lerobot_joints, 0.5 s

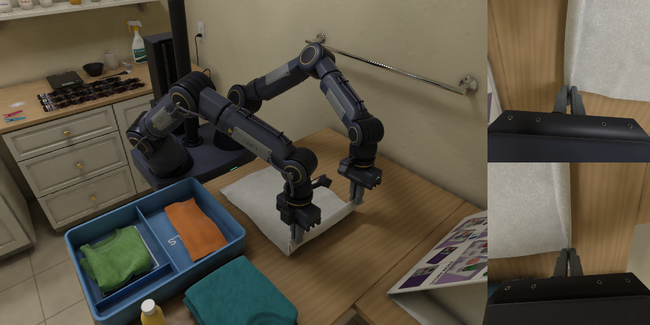R joints -26 57 -14 59 -11 65 -68, 622 -48 76, 12 0 -99, 99 -1 12, 4. L joints 5 49 19 65 -38 68 -70, 624 196 75, 12 0 -99, -99 1 -12, 6. Torso joints 450. Base. Camera 966 -480 733, -64 48 -61, 60 80 0
{"right_j1.pos": -25.5, "right_j2.pos": 56.7, "right_j3.pos": -13.7, "right_j4.pos": 58.5, "right_j5.pos": -10.8, "right_j6.pos": 65.5, "right_j7.pos": -68.3, "right_grip.pos": 4, "left_j1.pos": 4.8, "left_j2.pos": 48.5, "left_j3.pos": 18.5, "left_j4.pos": 65.4, "left_j5.pos": -37.5, "left_j6.pos": 67.6, "left_j7.pos": -69.9, "left_grip.pos": 6, "t1.pos": 450.4, "forward.pos": 0.0, "left.pos": 0.0, "turn_left.pos": 0.0}

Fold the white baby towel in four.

{"right_j1.pos": -31.2, "right_j2.pos": 46.5, "right_j3.pos": -15.6, "right_j4.pos": 72.9, "right_j5.pos": -13.6, "right_j6.pos": 58.2, "right_j7.pos": -63.9, "right_grip.pos": 2, "left_j1.pos": 5.2, "left_j2.pos": 37.9, "left_j3.pos": 19.0, "left_j4.pos": 78.8, "left_j5.pos": -37.9, "left_j6.pos": 61.6, "left_j7.pos": -65.8, "left_grip.pos": 7, "t1.pos": 450.3, "forward.pos": 0.0, "left.pos": 0.0, "turn_left.pos": 0.0}
